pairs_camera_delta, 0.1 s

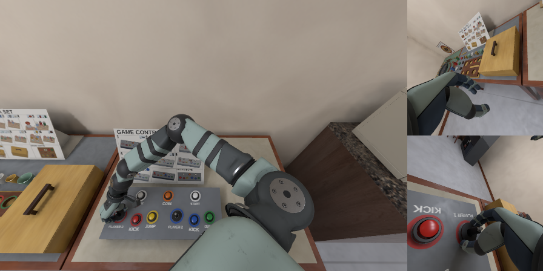R -353 328 565, -1 65 76, -76 49 -43, 36, tips 14 14 104, 20 63 105, 5 62 105, -8 35 49. L -536 394 192, 0 65 76, 79 47 -40, 34, tips 13 -16 105, 20 -62 105, 5 -62 106, -8 -34 55. Base. Head -42 49. Camera 1517, 0 -65 -76

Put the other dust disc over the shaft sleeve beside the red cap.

R: position x=+0 y=+1 z=+1 grip=-2 thumb thumb_x=+0 thumb_y=-1 thumb_z=+0 index index_x=+0 index_y=-1 index_z=+0 middle middle_x=+0 middle_y=-1 middle_z=+0 ring ring_x=+0 ring_y=+0 ring_z=+1 | L: rotation rx=+0.0 ry=-0.1 rz=+0.1 grip=-1 thumb thumb_x=+0 thumb_y=+0 thumb_z=+0 index index_x=+1 index_y=+1 index_z=+0 middle middle_x=+0 middle_y=+0 middle_z=+0 ring ring_x=+0 ring_y=+0 ring_z=+0 | base forward=+0 left=+0 turn_left=+0.0
